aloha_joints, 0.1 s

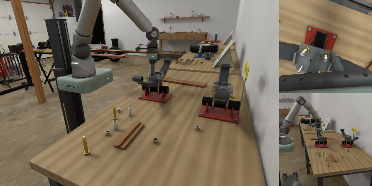R joints 14 27 35 117 -23 43 14, 469 116 943, 0 0 -100, -36 93 0, 31. Torso joints 533. Base. Camera 829 -833 1216, -40 84 -37, 91 42 -3
[0.242, 0.475, 0.610, 2.038, -0.397, 0.745, 0.247, 0.29, 0.533, 0.000, 0.000, 0.000]

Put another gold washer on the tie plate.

[0.241, 0.477, 0.609, 2.038, -0.398, 0.745, 0.248, 0.32, 0.533, 0.000, 0.000, 0.000]
